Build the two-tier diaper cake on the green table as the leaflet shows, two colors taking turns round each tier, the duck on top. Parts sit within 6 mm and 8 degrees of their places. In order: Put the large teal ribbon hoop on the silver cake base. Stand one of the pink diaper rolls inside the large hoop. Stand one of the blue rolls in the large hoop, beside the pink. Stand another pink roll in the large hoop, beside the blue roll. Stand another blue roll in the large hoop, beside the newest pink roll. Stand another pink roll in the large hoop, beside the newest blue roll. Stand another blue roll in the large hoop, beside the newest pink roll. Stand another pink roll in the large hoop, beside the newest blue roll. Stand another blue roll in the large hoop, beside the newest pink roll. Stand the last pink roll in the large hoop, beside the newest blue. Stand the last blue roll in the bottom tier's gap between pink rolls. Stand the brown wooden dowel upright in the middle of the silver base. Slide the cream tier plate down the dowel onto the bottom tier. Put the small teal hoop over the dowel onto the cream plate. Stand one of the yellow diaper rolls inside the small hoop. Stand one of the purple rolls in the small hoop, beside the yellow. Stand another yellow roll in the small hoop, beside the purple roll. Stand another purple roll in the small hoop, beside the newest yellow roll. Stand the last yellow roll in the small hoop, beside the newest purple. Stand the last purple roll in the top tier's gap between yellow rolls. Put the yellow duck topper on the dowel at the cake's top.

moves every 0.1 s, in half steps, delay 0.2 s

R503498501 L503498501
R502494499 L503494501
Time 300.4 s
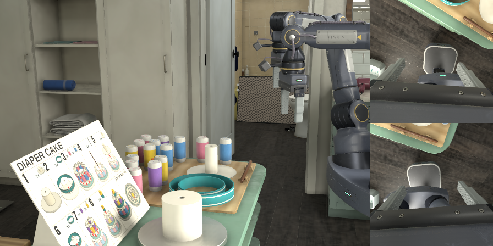C514 R580575668500600500488500599110e639525719 L573583593500600500488500599110e649525571

R502484499e500484500 L503484501e500484500
R503468501e500466500 L502468499e500466500
R503454501e500456500 L502454499e500456500
R503446501e497456499 L503446501e498456501
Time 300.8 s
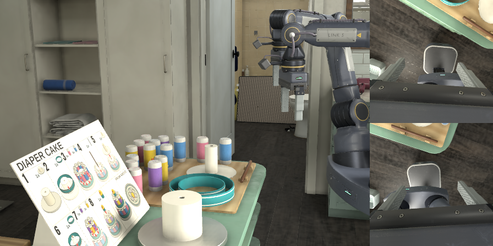C514 R580571668500600500488500599110e639521719 L573579593500600500488500599110e649521571

R502450499e497458499 L503448501e498458501
R502454499e499458498 L502452499e498458501
R502458499e500458500 L502458499e500458500
R503456501e500458500 L503456501e500458500
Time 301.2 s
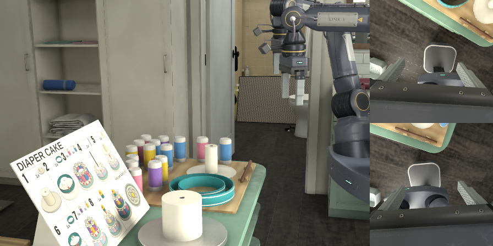C514 R580561668500600500488500599110e639512718 L573568593500600500488500599110e649512571

R503460501e500460500 L503460501e500460500
R503460501e500460500 L503460501e500460500
R503466501e500460500 L502466499e500460500
R503476501e501464502 L502476499e500464500
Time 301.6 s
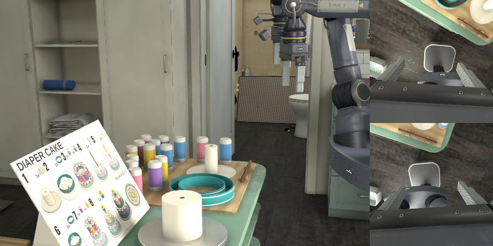C514 R580553668500600500488500599110e639505718 L573561593500600500488500599110e649505571

hold
hold
R502498499
hold
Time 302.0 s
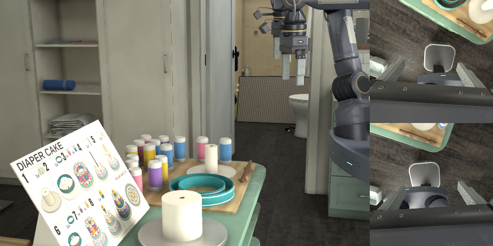C514 R580549668500600500488500599110e639498719 L573557593500600500488500599110e649498571

hold
B501501501
B506505505
B514511512
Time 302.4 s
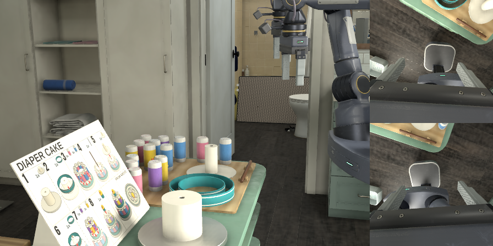C514 R580549668500600500488500599110e639499719 L573557593500600500488500599110e649498571

B523518520
B531525528
B537530534
B542535539
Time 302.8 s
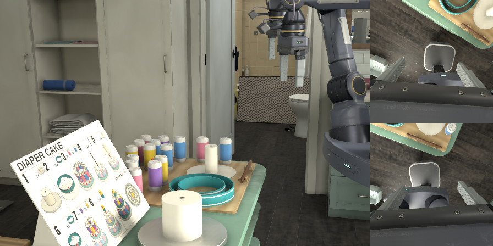C514 R571549654500600500482500598110e626499708 L569557579500600500482500598110e645498561

B547540543
B550543546
B552544547
B551543547
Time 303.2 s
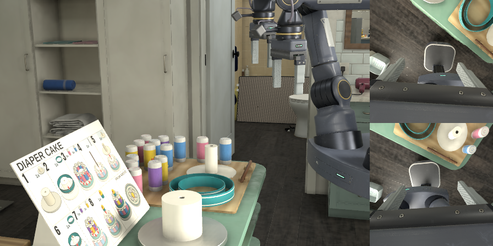C514 R553549622500600500470500595110e602499683 L561557548500600500470500595110e639498539

B548540544
B545538542
B543535539
B536530533
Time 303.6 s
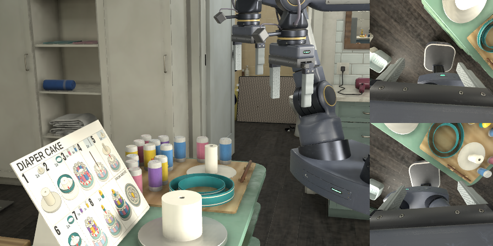C514 R540549586500600500458500591110e580498653 L557557513500600500457500590110e635498515

B529524527
B520516519
B512509511
B504503503
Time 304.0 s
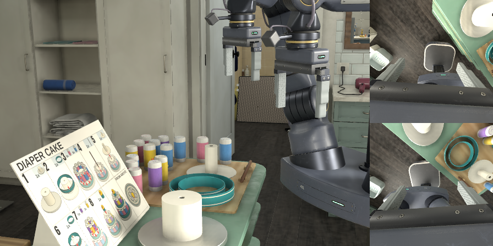C514 R534549562500600501450500587110e568499633 L557557491500600500450500587110e635498501

hold
hold
hold
hold
